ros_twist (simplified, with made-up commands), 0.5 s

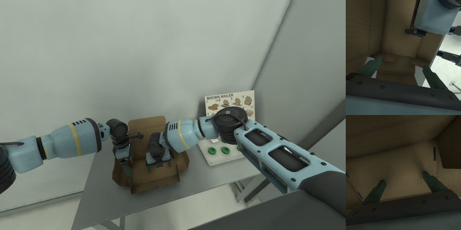R 470 -34 15, 2 0 -100, 1 -100 0, 99. L 484 106 90, -20 -5 -98, -98 -1 20, 110. Base. Head -15 37. Camera 131 -22 627, 77 -20 -61, -25 -97 0

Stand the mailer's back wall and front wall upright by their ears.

right_twist: {linear: {x: 0.000, y: 0.000, z: 0.000}, angular: {x: 0.00, y: 0.00, z: 0.00}}
right_gripper: {position: 0.100}
left_twist: {linear: {x: -0.058, y: 0.000, z: -0.020}, angular: {x: 0.00, y: -0.12, z: 0.00}}
left_gripper: {position: 0.110}
cmd_vel: {linear: {x: 0.000, y: 0.000}, angular: {z: 0.000}}
head: {pan: 0.00, tilt: 0.00}
